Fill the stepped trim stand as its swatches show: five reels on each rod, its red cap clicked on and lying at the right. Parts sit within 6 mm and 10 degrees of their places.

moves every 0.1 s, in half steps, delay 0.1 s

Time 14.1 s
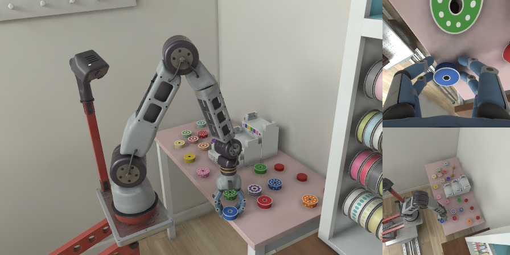C526 R528708500499599485600501501044t518470647i518530647m482535647r482465647e492559504

Rt500506499i500494499
R500496500t500506500i500495500
R500480502t500504499i500495499m500493499r500507499
R500460508t500509497i500487496m500483497r500517497
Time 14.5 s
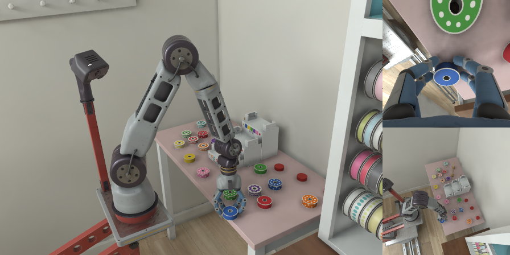C526 R528708500499599485600501501026t518480647i518521646m482536646r482464646e492559504

R502440528500496500500t500514494i500479491m500474494r500526494
R503430552500494500500t500514494i500480491m500472493r500528493
R502436578500492500500t500509496i500487494
R503450594500492500500t500503498i500495497
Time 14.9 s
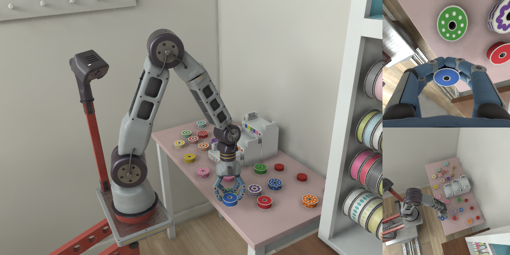C526 R528695507500599485600501504000t518492642i518504640m482533646r482467646e481553505

R504462604500490500500t500497501i500503502m500483496r500517496
R504468606500490500500t500491503i500513505m500494499r500506499
R504474608500490500500t500490504i500515506m500497500r500503500
R504474608500490502500t500498501i500504502m500487498r500513498
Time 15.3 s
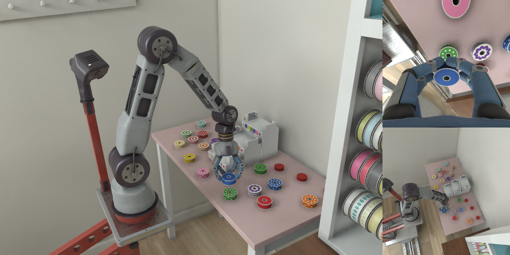C526 R529687529501599484599500511007t518486644i518510643m482534646r482466646e474552512

R504476608502488502500t500509497i500488495m500476494r500524494
R506476608502488500500t500513494i500482491m500472492r500528492
R504478610502488500500t500509496i500486493
R504480610500488500500i500494497
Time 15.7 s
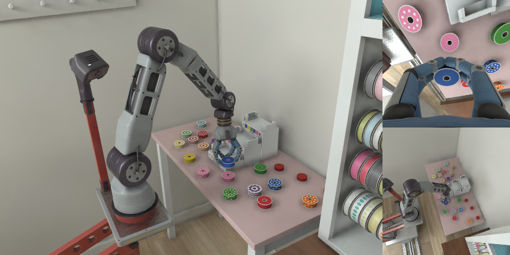C526 R530682552502599484598501519000t518492642i518504640m482533646r482467646e474553520

R504480608500488500500t500497501i500503502m500483496r500517496
R504482608502488500500t500490504i500512505m500494499r500506499
R504480610502488500500t500489504i500514506m500496500r500503500
R504482610500488500500t500495502i500508503m500492499r500508499
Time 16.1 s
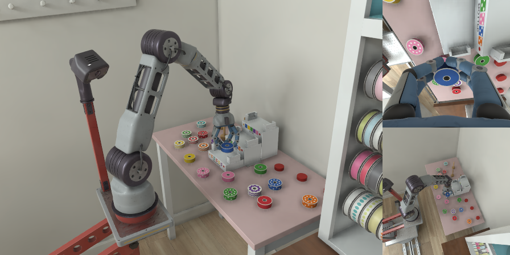C526 R531677577504599484596501529012t518484645i518512644m482534646r482466646e476558533

R506484610500488500500t500506498i500493497m500481496r500519496
R506484610502488500500t500514494i500481491m500472492r500528492
R504484610502488500500i500483492
R504484610500488500500t500506497i500491495
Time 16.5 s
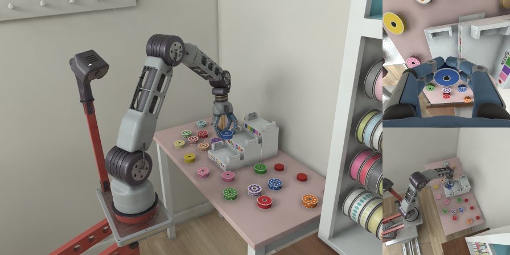C526 R532674598505599485593501536000t518491642i518504640m482533646r482467646e478563542

R504488610500488500500t500501500i500499500m500477494r500522494
R504488610502488500500t500494503i500508504m500488498r500512498
R504488610502488500500t500488504i500516506m500497500r500503500
R506488610500490500500t500490503i500514504
